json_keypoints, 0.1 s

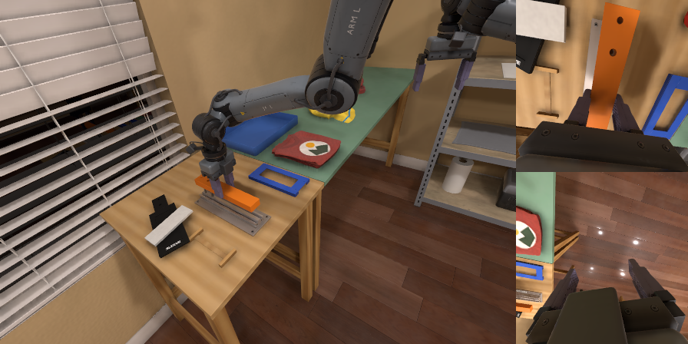R 463 17 297, 0 0 -100, 0 -100 0, 94. L 200 608 92, 1 1 -100, 91 -42 0, 40. Base. Camera -341 304 575, 77 27 -58, 24 -96 -12
{"right": {"points": [463.0, 16.6, 417.5, 463.0, 73.6, 297.5, 463.0, -40.4, 297.5]}, "left": {"points": [198.7, 607.0, 211.9, 226.6, 595.4, 92.0, 172.6, 620.3, 91.8]}, "base": [0.0, 0.0, 0.000]}

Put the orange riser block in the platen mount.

{"right": {"points": [463.0, 16.8, 417.5, 463.0, 73.8, 297.5, 463.0, -40.2, 297.5]}, "left": {"points": [199.0, 607.9, 210.3, 221.9, 597.5, 90.4, 177.3, 618.5, 90.2]}, "base": [0.0, 0.1, 0.000]}
